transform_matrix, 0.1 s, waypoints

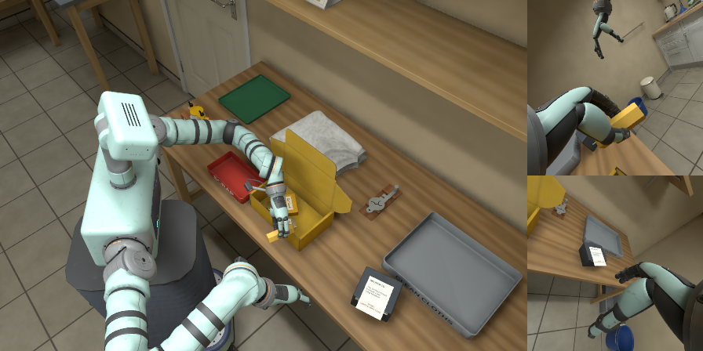R 445 -340 285, 0 0 -100, 100 0 0, 81, tips 13 -10 103, 18 89 104, 3 90 105. L 456 -72 177, -8 -39 -92, -32 88 -34, 24, tips 12 -19 105, 17 -55 105, 4 -56 105. Base. Camera 401 -707 1269, 2 62 -78, 99 -9 -4
right matrix: -0.001 1.000 -0.005 0.445 1.000 0.001 0.001 -0.340 0.001 -0.005 -1.000 0.285; gripper: 0.081; thumb: 0.013 -0.010 0.103; index: 0.018 0.089 0.104; middle: 0.003 0.090 0.105
left matrix: -0.945 -0.316 -0.083 0.456 -0.261 0.884 -0.387 -0.072 0.196 -0.344 -0.918 0.177; gripper: 0.024; thumb: 0.012 -0.019 0.105; index: 0.017 -0.055 0.105; middle: 0.004 -0.056 0.105
base: 0.000 0.000 0.000

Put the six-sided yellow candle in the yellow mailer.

right matrix: 0.000 1.000 -0.001 0.445 1.000 0.000 0.000 -0.340 0.000 -0.001 -1.000 0.285
left matrix: -0.944 -0.319 -0.082 0.457 -0.265 0.883 -0.389 -0.072 0.197 -0.345 -0.918 0.176; gripper: 0.009; thumb: 0.013 -0.031 0.102; index: 0.018 -0.048 0.103; middle: 0.004 -0.052 0.104
base: 0.011 -0.020 0.061
